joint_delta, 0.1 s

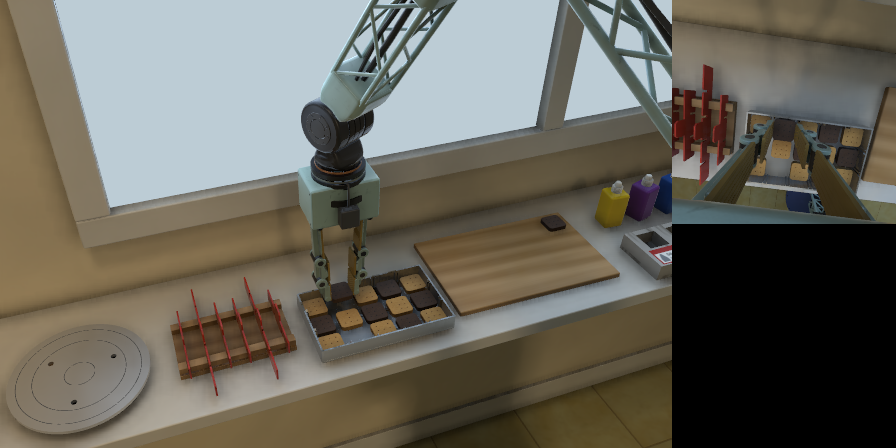R joints -28 44 104 0 32 28, 716 356 58, 0 0 -100, -1 -100 0, 41. Torso joints 107. Camera -145 655 873, 76 -26 -60, -33 -94 -1

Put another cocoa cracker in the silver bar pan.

R500508503500488501497
